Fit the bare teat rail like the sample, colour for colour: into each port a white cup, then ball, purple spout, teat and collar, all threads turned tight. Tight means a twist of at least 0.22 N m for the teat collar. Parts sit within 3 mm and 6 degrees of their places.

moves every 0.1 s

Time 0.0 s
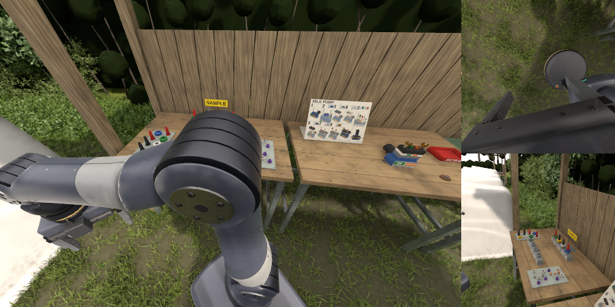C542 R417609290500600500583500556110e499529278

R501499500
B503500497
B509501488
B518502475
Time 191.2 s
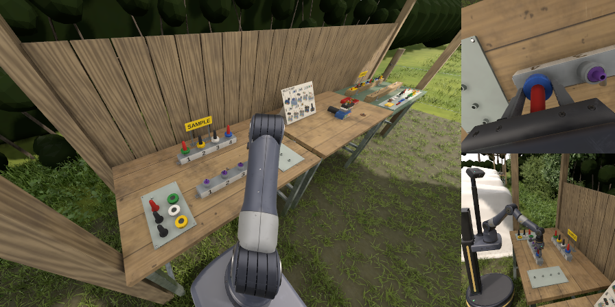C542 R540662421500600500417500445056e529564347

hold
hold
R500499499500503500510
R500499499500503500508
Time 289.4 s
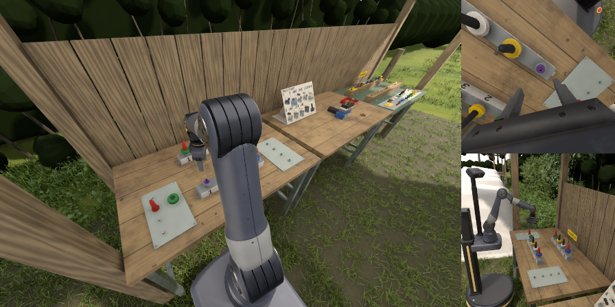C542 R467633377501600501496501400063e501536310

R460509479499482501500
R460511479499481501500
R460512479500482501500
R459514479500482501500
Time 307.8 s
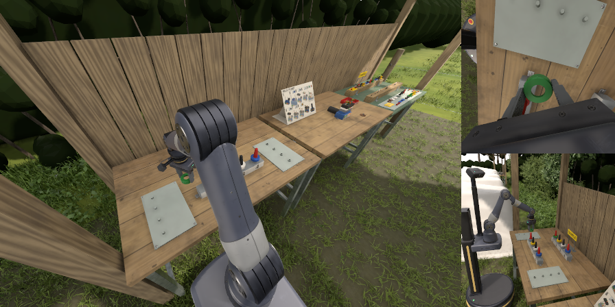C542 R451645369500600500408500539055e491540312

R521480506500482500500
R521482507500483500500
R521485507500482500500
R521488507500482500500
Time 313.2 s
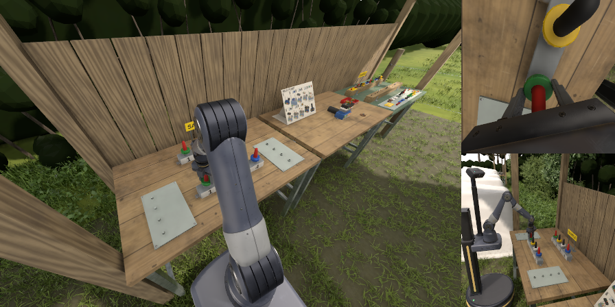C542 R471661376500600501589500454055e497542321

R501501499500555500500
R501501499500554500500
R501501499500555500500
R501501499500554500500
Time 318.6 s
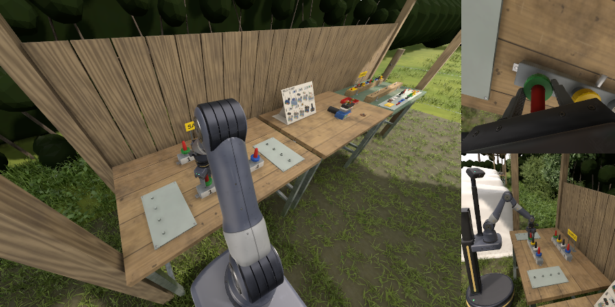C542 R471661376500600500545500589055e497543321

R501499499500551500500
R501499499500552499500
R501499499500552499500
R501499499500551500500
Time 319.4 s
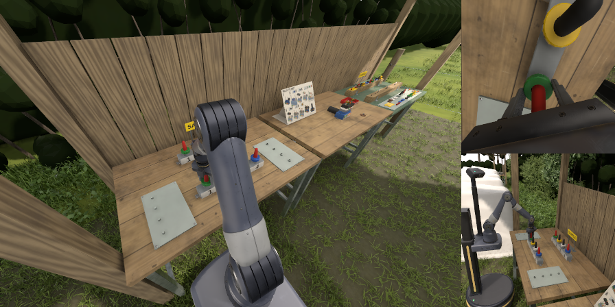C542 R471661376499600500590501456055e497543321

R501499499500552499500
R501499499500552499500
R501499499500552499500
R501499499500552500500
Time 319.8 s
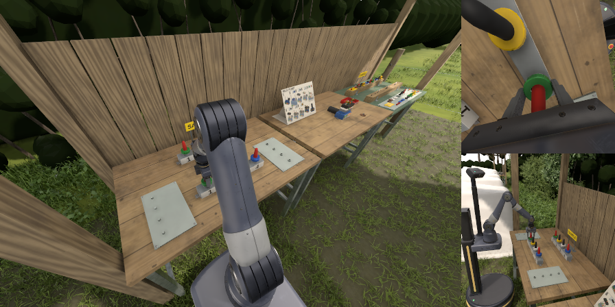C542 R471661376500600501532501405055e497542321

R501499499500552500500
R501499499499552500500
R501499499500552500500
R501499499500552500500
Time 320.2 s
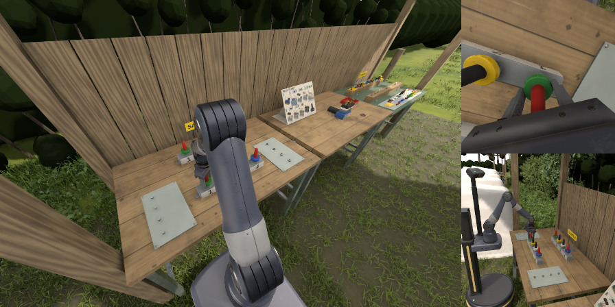C542 R472661376500600501455501411055e497543321

R501499499500549500500
R501499499500530500500
hold
hold
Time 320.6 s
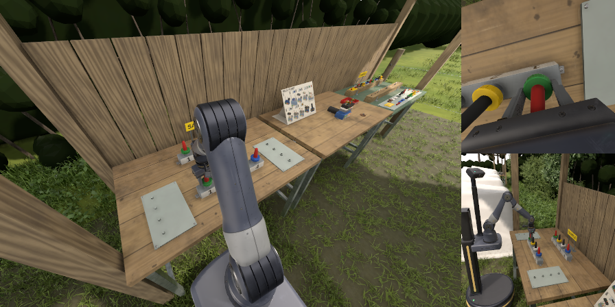C542 R472661376500600500420500440055e497543321

hold
R501499500500492500510
R501499500500481500508
R501499499500467500500
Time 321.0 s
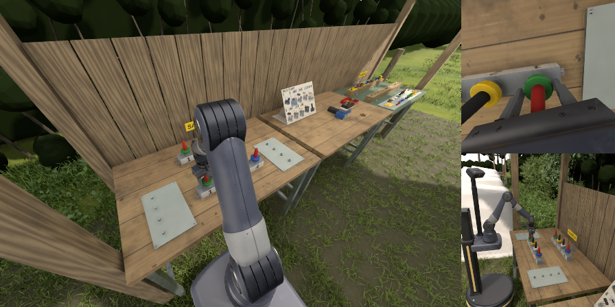C542 R472661376500600500428500430063e497543321

R501500499499455500500
R500500500499450500500
R500499500500448500500
R501499500500449501500
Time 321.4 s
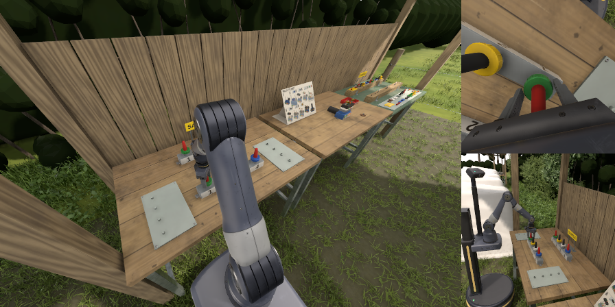C542 R471661376501600500493500400063e497543321

R501499499500448501500
R501500499500448500500
R500500499500448500500
R500500500500449500500
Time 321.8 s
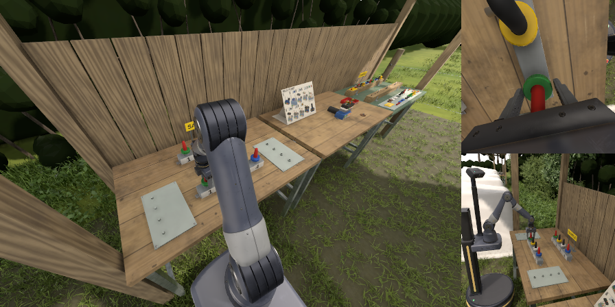C542 R472661376500600500566500425063e497543321

R501499500500449500500
R501499500500448500500
R501499499500449500500
R500500499500449500500
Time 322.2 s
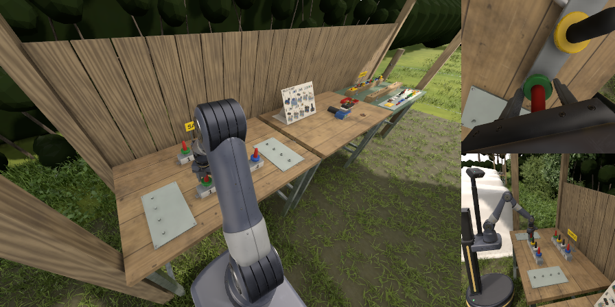C542 R472661376500600500600500493063e497543321

R500500500499449500500
R501499500499449500500
R501499500500448500500
R500499499500448500500
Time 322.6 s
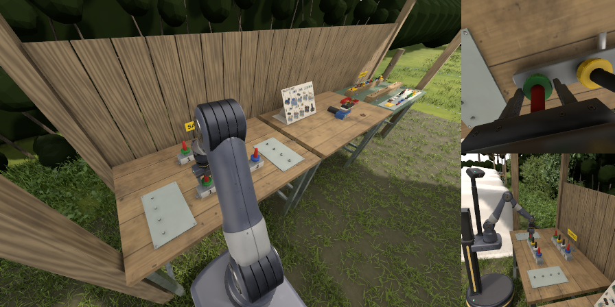C542 R472661376500600500576500565063e497543321

R500500499500448500500
R501500500500449501500
R501500500500448501500
R501499499500449500500
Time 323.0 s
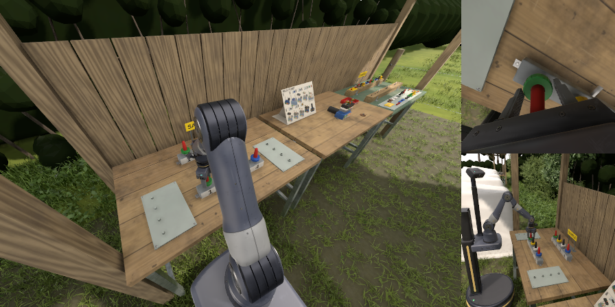C542 R472661376499600500507500600063e497543322

R501499499500449500500
R501499500500448500500
R500500500500452500500
R500500499500470500500
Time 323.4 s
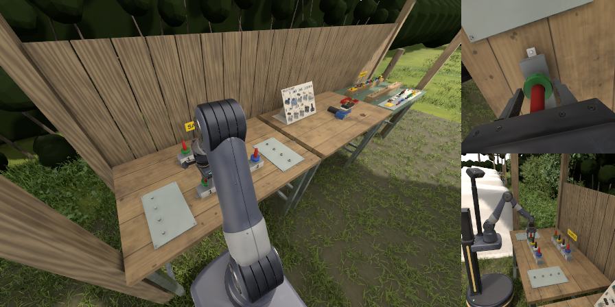C542 R471661376500600500437500578063e497543322

hold
R501499500
R501499500500500500500
hold
R500500499500501500483
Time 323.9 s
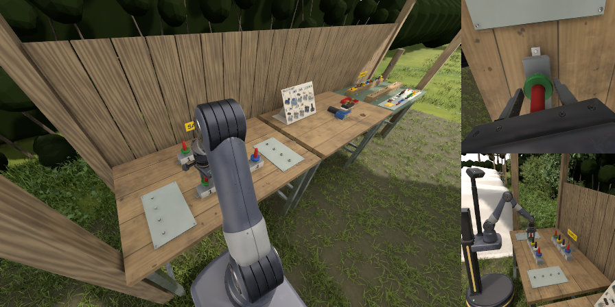C542 R472661376500600500430500571063e497543322

R500500500500507500500
R501499500500515500500
R501499500501531500500
R501499500501544500500
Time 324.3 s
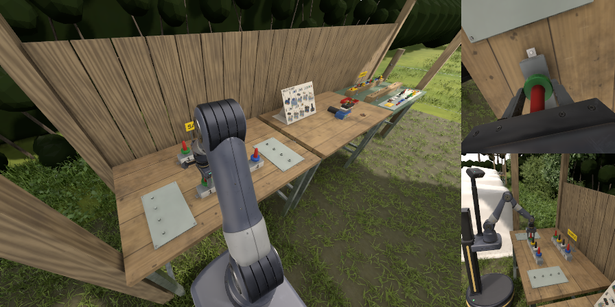C542 R471661376500600500451500587055e497543322

R501499500500550500500
R501499499500551500500
R501499499501552500500
R501499499501552500500
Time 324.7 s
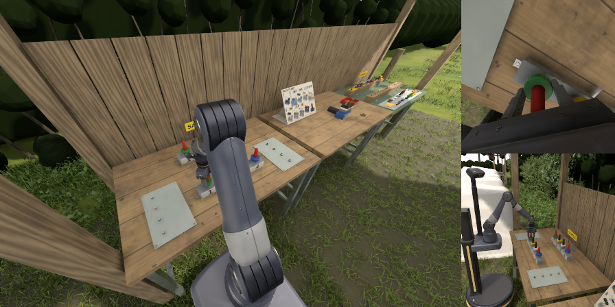C542 R471661376500600500526500597055e497543322

R501499499501552500500
R501499499501552500500
R501499499500551499500
R501499499500551499500
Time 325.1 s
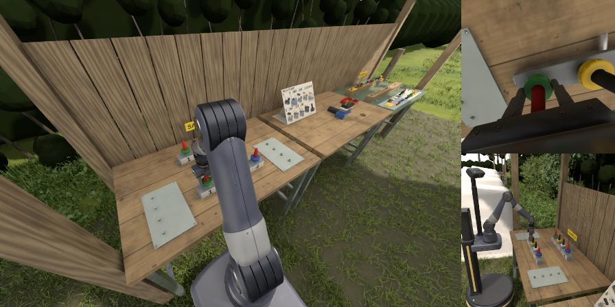C542 R471661376500600500587501550055e497543322

R501499499501552499500
R501499499501553499500
R501499499500551499500
R501499499500551499500
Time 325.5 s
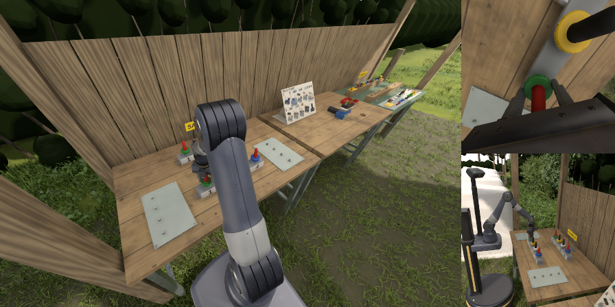C542 R471662376499600500596501473055e497543322

R501499499500551499500
R501499499500552499500
R501499499500552499500
R501499499499552500500
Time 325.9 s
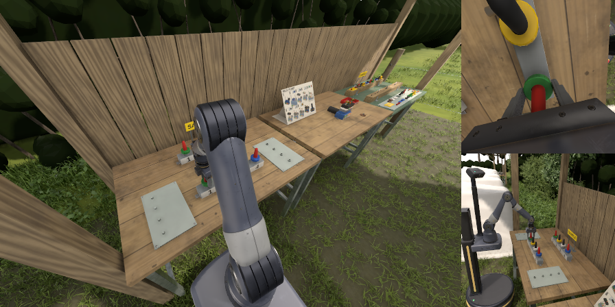C542 R472662376500600501550501413055e497543321

R501499499499552500500
R501499499500552500500
R501499499500552500500
R501499499499552500500
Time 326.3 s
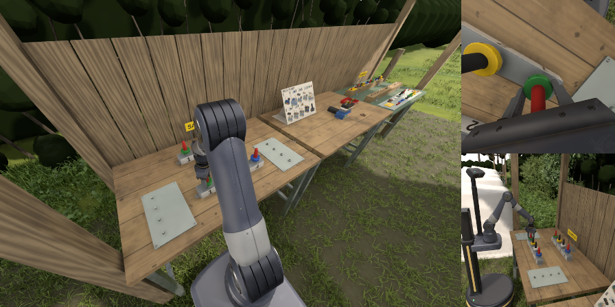C542 R472662376500600501473501404055e497543321

R501499499499552500500
R501499499499548500500
R501499500499529500500
R501499500499510500500
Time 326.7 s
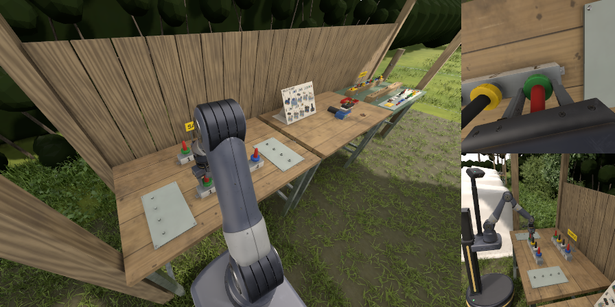C542 R472662376500600500421500439055e497543322

R501499500500502500500
hold
hold
R501499500500491500510
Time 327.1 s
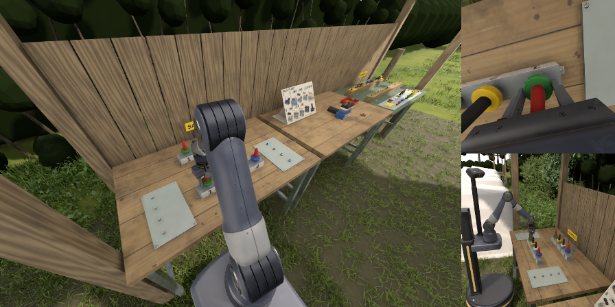C542 R472662376500600500420500441055e497543322

R501499500500481500508
R501499500500467500500
R500499499500455500500
R500500499500450501500
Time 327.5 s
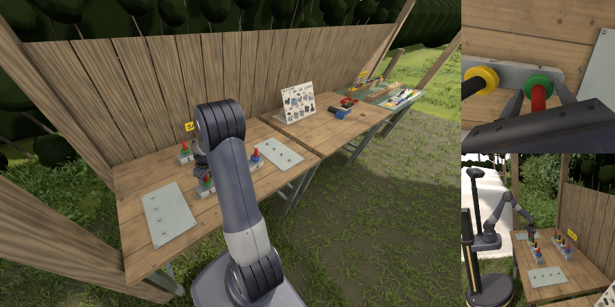C542 R471662376501600500456501410063e497543322

R501500499499449501500
R501500499500448500500
R500499500500449500500
R500499500500449500500
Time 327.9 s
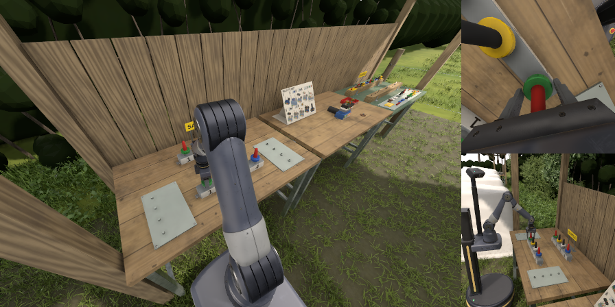C542 R471662376500600500532500405063e497543322

R501500500500449500500
R501500499500449500500
R501499499500449500500
R501499499500449500500
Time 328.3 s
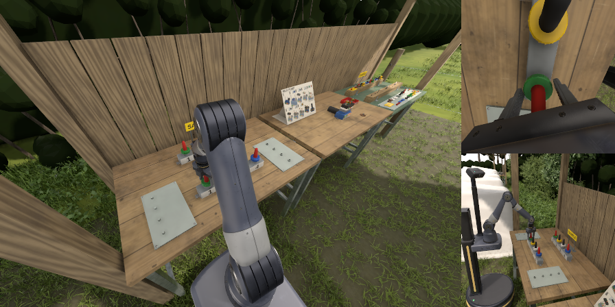C542 R472662376500600500589500455063e497543322

R501499500500449500500
R500500500499449500500
R500500499499448500500
R501500499500448500500
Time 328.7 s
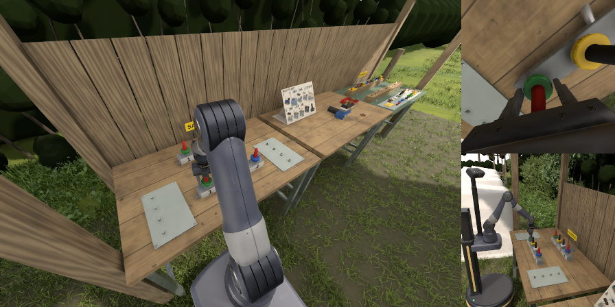C542 R471662376500600500595500531063e497543322

R501499500500448500500
R501499500500449500500
R500499499500449500500
R500499499500449500500
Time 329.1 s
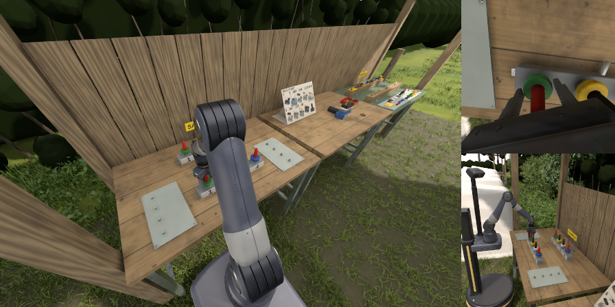C542 R472662376500600500546500589063e497543322

R501500499500449500500
R501500500500449500500
R501499500500448500500
R500499500499448500500
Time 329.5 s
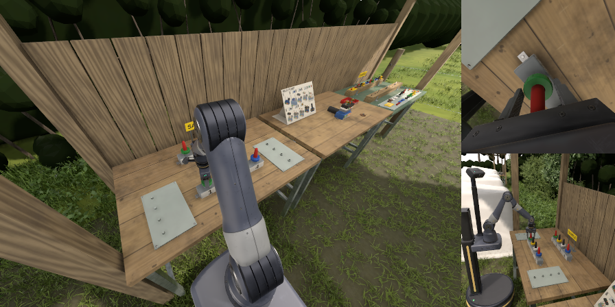C542 R472662376500600500469500595063e497543322

R501500499499452500500
R501500499500470501500
hold
R500499500500499500500
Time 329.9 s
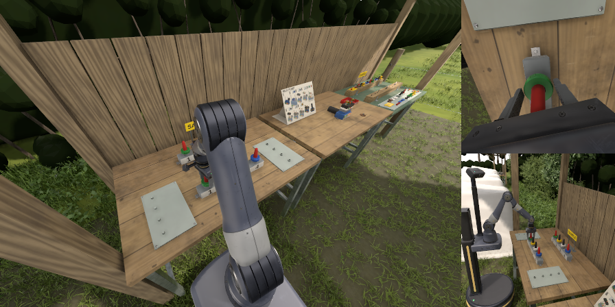C542 R472662376500600500430500572063e497543322

hold
hold
R501500499500507500483
R501500499500516500500
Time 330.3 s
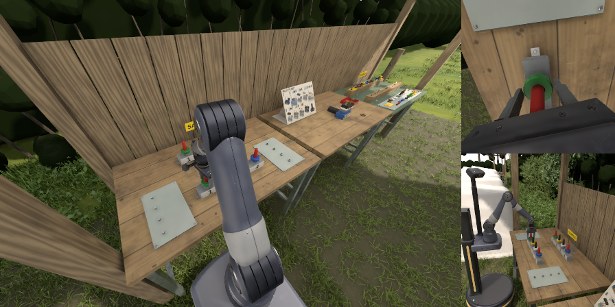C542 R471662376500600500433500575061e497543322

R501499500500530500500
R501499499500544500500
R501499499500550500500
R501499499500551500500
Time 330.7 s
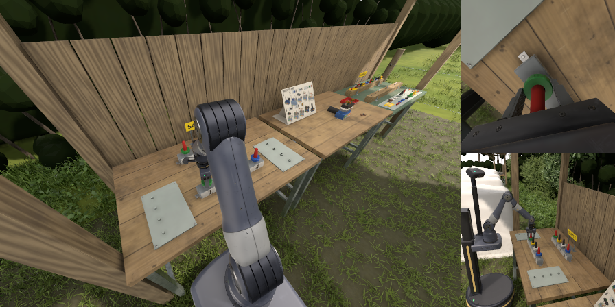C542 R471662376500600500486500599055e497543322

R501499499500551499500
R501499499500552499500
R501499499500551500500
R501499499501551500500
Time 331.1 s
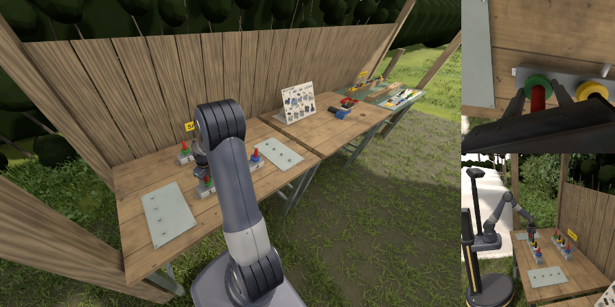C542 R471662376500600500560501580055e497543322

R501499499501551500500
R501499499500551500500
R501499499500551499500
R501499499500551499500
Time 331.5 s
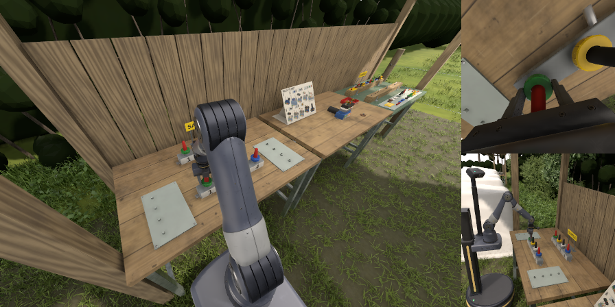C542 R471662376499600500599501514055e497543322

R501499499500551499500
R501499499500551499500
R501499499500551499500
R501499499500549499500
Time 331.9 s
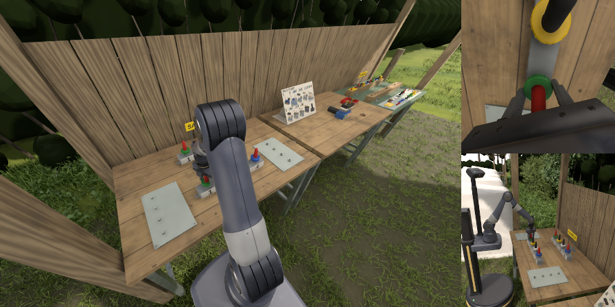C542 R471662376499600500581501441055e497543322

R501499499500542499500
R501499499500534499500
R501499499499531500500
R501499499499530500500
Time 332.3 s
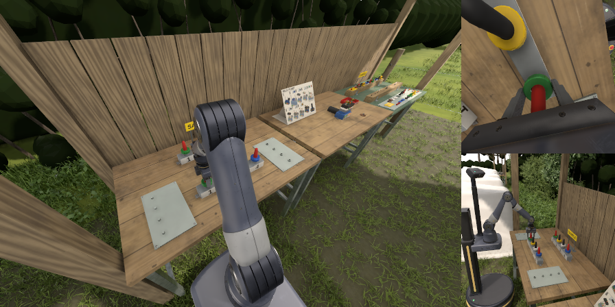C542 R472662376500600501537501407055e497543322

R501499499499530500500
R501499499500530500500
R501499499500531500500
R500500499500529500500
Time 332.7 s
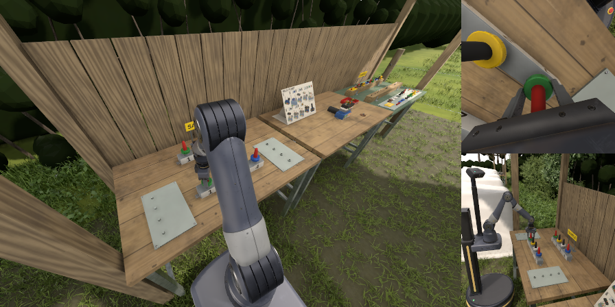C542 R471662376500600500495500400056e497543322

R501500499500520500500
hold
hold
R501500499500514500500
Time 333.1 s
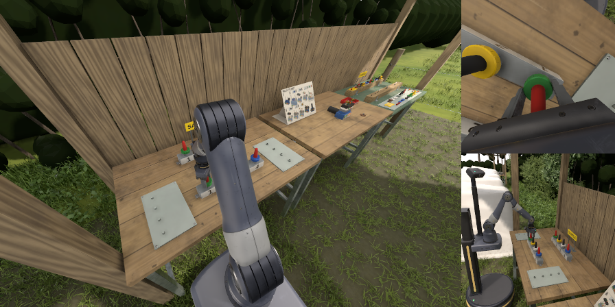C542 R472662376500600500479500402055e497543322

R501500499500524500500
R501499499500518500500
hold
hold
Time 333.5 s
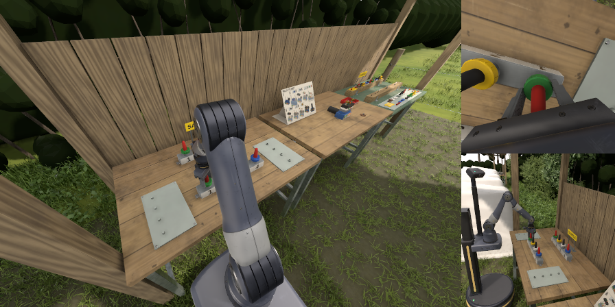C542 R472662376500600500459500409055e497543322

R500499500500502500510
hold
hold
hold
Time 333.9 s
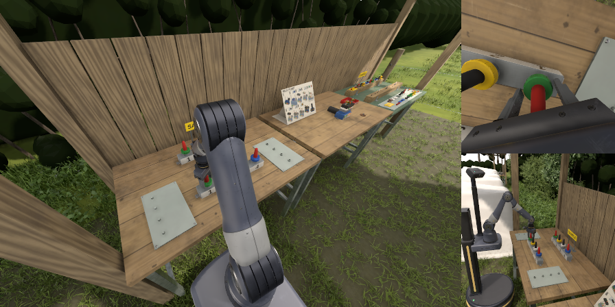C542 R471662376500600500458500409065e497543322

R501499499
R501496499
R501493500
R501487500
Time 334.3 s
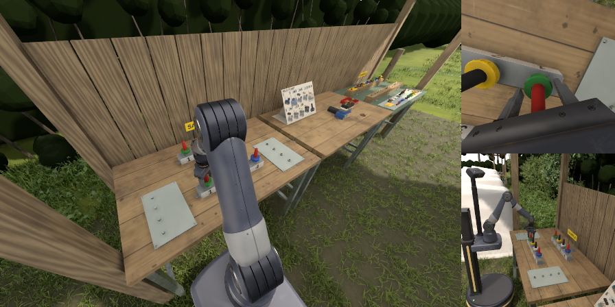C542 R472660376500600500458500409065e497542321

R501481499
R501474498
R501468497
R504463493
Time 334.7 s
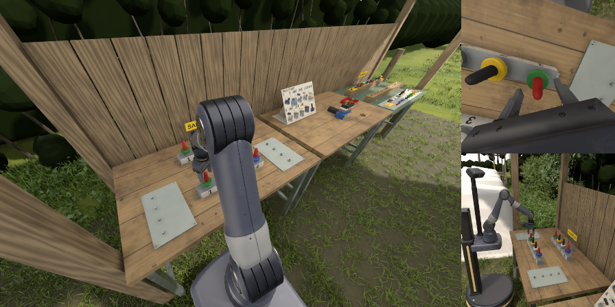C542 R472648375500600500458500409065e500538315

R506461488
R508465485
R508471484
R508479485
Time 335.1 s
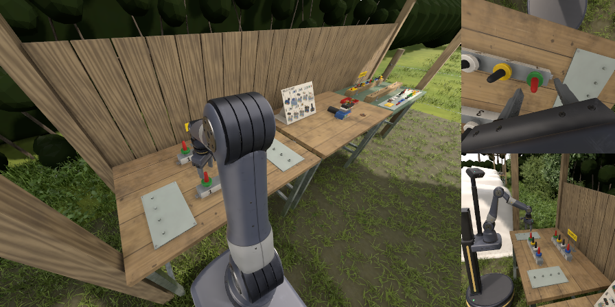C542 R467631369500600501459501409065e498530304

R507485486
R506492489
R504497494
R502500497
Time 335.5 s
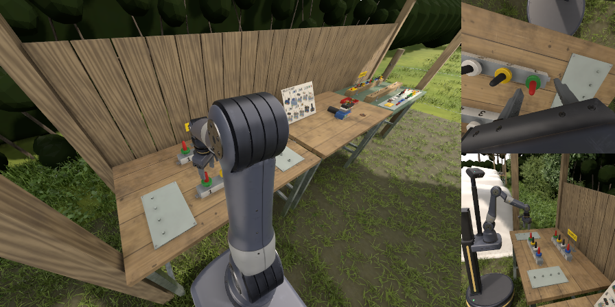C542 R469628365500600500459500409065e501528298

hold
hold
hold
hold
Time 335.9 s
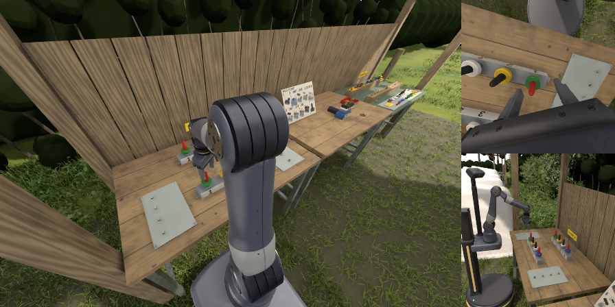C542 R469629364500600500459500409065e501528298

hold
hold
hold
hold
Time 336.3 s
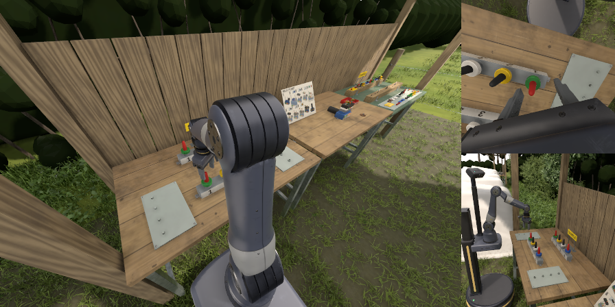C542 R469629364500600500459500409065e501528298

done
